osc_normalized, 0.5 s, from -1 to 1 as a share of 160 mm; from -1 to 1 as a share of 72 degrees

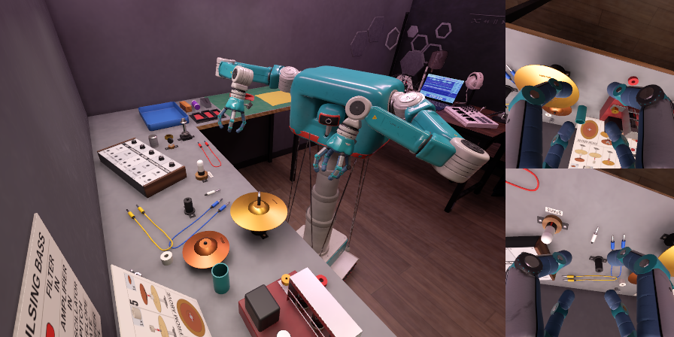R 427 -268 263, 38 2 -92, 63 73 27, 56, tips 0 -35 123, 34 0 123, 0 34 123, -35 0 123. L 415 197 254, 37 -10 -92, -65 68 -34, 55, tips 0 34 123, 34 0 123, 0 -34 123, -35 0 123. Base. Camera 1075 523 725, -59 -59 -55, -71 70 0

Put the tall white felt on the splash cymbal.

[-0.003, -0.002, 0.001, 0.000, 0.000, 0.000, 0.11, 0.000, 0.000, 0.000, 0.000, 0.000, 0.000, 0.000, 0.000, 0.000, 0.000, 0.000, 0.000, 0.003, -0.007, 0.002, 0.000, 0.000, 0.000, 0.12, 0.000, 0.000, 0.000, 0.000, 0.000, 0.000, 0.000, 0.000, 0.000, 0.000, 0.000, 0.000, 0.608, 0.038, 0.133]
